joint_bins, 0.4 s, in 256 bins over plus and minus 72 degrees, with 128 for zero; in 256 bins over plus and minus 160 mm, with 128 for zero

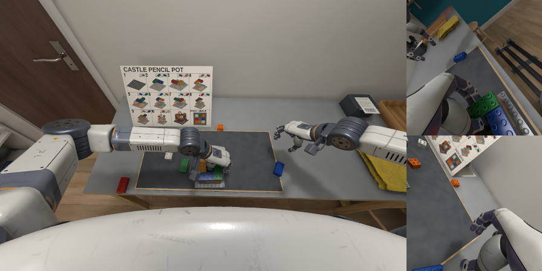R joints 77 86 -108 120 60 -28 18, 425 -337 142, 0 0 -100, 87 49 0, 55, tips 14 12 125, 24 81 126, 6 82 125, -10 40 66, -22 39 59. L joints 59 25 -98 108 60 -43 -5, 343 -68 77, -2 -1 -100, 3 100 -1, 26, tips 15 -24 124, 24 -65 125, 6 -65 125, -10 -42 56, -22 -42 51. Torso joints 760. Base. Head -1 58. Camera 118 -1 697, 53 -1 -85, -2 -100 0

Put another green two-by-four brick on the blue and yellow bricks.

128 128 128 128 128 128 128 146 128 128 128 128 128 128 128 128 128 128 128 128 128 128 128 128 128 128 129 128 128 129 107 126 152 134 130 111 132 128 113 131 128 130 130 128 129 129 128 128 128 128 128 128
